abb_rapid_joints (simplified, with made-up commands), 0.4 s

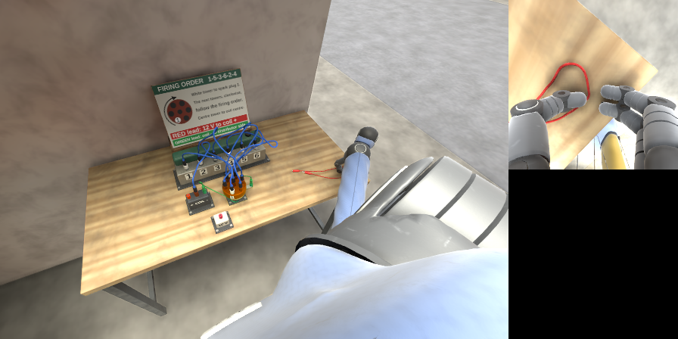R joints 4 15 58 92 15 -108 90, 376 -855 9, -1 1 -100, -96 -28 0, 20, tips 0 -22 159, 15 21 160, -15 21 160. Torso joints 938. Base. Head -38 50. Camera 114 -57 899, 51 -40 -77, -62 -78 0
MoveAbsJ [4.1,15.5,57.6,91.7,15.4,-108.0,90.4], v10, fine, tool0;
g_MoveTo 20.3;
Set_thumb [0.0,-22.2,158.6];
Set_index [15.2,20.6,160.1];
Set_middle [-15.2,20.7,160.4];
Set_torso [937.6];
Set_base [0.0,0.0,0.0];
Set_head [-38.3,49.8];

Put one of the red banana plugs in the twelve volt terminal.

MoveAbsJ [2.7,16.1,51.5,95.8,19.5,-111.3,100.0], v150, fine, tool0;
g_MoveTo 20.4;
Set_thumb [0.0,-21.6,158.6];
Set_index [15.2,20.5,160.4];
Set_middle [-15.2,20.1,160.1];
Set_base [-0.1,0.0,0.0];
